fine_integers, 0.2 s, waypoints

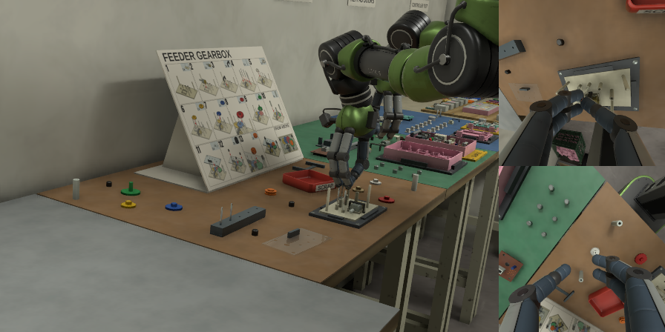R 404 -287 118, -1 0 -100, -71 71 1, 31, tips 0 -25 146, 12 23 147, -12 23 146. L 360 5 66, -8 34 -94, -33 -90 -29, 0, tips 0 7 146, 12 -6 147, -12 -5 147. Base. Camera -87 1169 391, 48 -84 -25, -86 -51 9
40371,-28741,11782,12009,-28939,-31,3087,0,-2495,14555,1152,2321,14676,-1151,2285,14632,35988,481,6596,-27747,4460,1869,0,0,673,14562,1152,-630,14710,-1152,-489,14657,0,0,0

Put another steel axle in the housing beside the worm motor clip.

40371,-28751,11779,12007,-28937,-27,3107,0,-2510,14574,1151,2307,14680,-1151,2255,14641,36003,509,5947,-27745,4462,1876,0,0,479,14492,1151,-370,14620,-1151,-441,14646,7,-7,0
